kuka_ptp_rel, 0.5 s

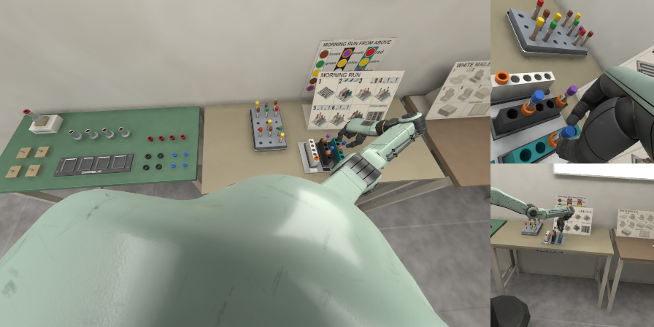R joints 28 52 38 37 -94 -95, 713 -201 123, 0 0 -100, 38 93 0, 12, tips 20 34 149, 21 78 151, 8 53 87, -13 48 79. Torso joints 745. Base. Camera 86 27 853, 39 19 -90, 44 -90 0

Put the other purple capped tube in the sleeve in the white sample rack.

PTP_REL {A1 -0.41, A2 -1.55, A3 10.44, A4 0.64, A5 -6.16, A6 6.52}
GRIP(12.7)
